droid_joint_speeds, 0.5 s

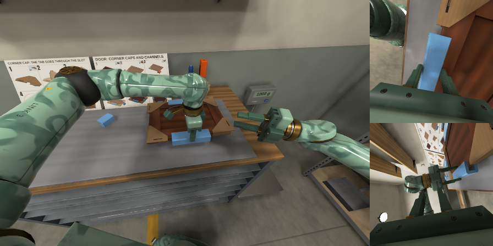R joints 63 57 -66 106 -30 46 -13, 479 -97 217, 9 100 0, -1 0 -100, 30. L joints 100 21 -97 95 122 -101 35, 485 60 102, 0 0 -100, 94 35 0, 45. Torso joints 306. Base. Head 12 45. Camera 159 17 494, 69 15 -71, 21 -98 0

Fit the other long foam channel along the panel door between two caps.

[0.00, 0.00, 0.00, 0.00, 0.00, 0.00, 0.00, 0.73, -0.01, 0.00, 0.01, -0.04, 0.01, -0.01, -0.04, 0.62, 0.000, 0.000, 0.000, 0.000, 0.00, 0.00]
